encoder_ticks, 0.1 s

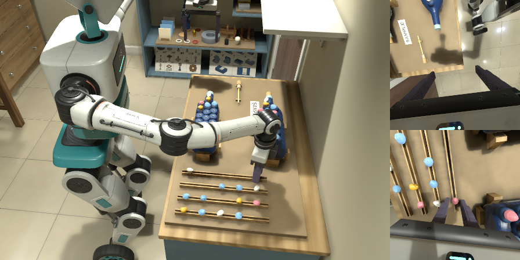R joints 85 23 -96 48 -88 81 -132, 618 -238 50, 0 0 -100, 39 92 0, 36. L joints 129 66 -116 99 106 -98 114, 431 383 253, 0 0 -100, -99 12 0, 128. Torso joints 340. Base. Camera 385 -976 988, 1 72 -69, 100 -1 0
3015,2313,951,2598,1048,2965,547,36,3516,2800,726,3177,3258,938,3341,128,340,0,0,2048

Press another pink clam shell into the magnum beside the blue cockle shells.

3015,2313,951,2598,1048,2965,547,2,3516,2800,726,3177,3258,938,3342,128,340,0,0,2048
